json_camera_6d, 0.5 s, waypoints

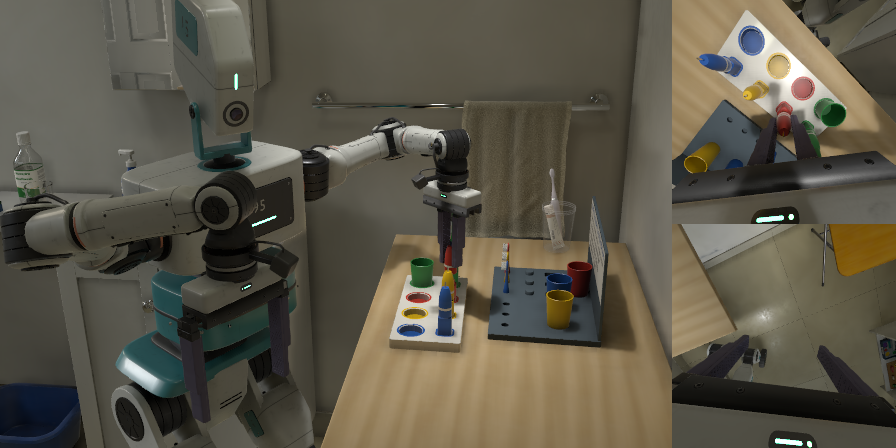R -123 214 1056, 4 94 35, -67 28 -69, 128. L 252 77 1762, 4 94 35, -62 -25 74, 26. Base. Camera 816, -4 -94 -35
{"right": {"position": [-0.123, 0.214, 1.056], "rotation": [0.743, 0.208, -0.636, -0.668, 0.283, -0.688], "gripper": 0.128}, "left": {"position": [0.252, 0.077, 1.762], "rotation": [-0.785, 0.245, -0.569, -0.618, -0.255, 0.744], "gripper": 0.026}, "base": [0.000, 0.000, 0.000]}

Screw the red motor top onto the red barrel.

{"right": {"position": [-0.123, 0.215, 1.056], "rotation": [0.743, 0.209, -0.636, -0.668, 0.283, -0.688], "gripper": 0.128}, "left": {"position": [0.250, 0.082, 1.763], "rotation": [-0.782, 0.241, -0.575, -0.623, -0.249, 0.742], "gripper": 0.020}, "base": [0.000, 0.000, 0.000]}
